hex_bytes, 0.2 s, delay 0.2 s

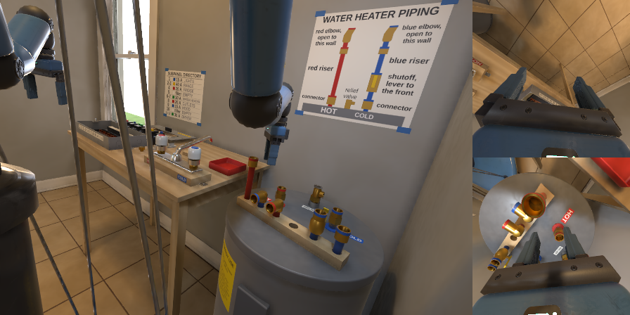R 147 205 727, 1 100 0, -7 0 100, 48. L -621 98 742, -5 99 11, -100 -6 6, 94. Camera 387, 4 28 96, 99 -13 0

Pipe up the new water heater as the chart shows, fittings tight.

91F8407397DC8034427E1800801800800800800000
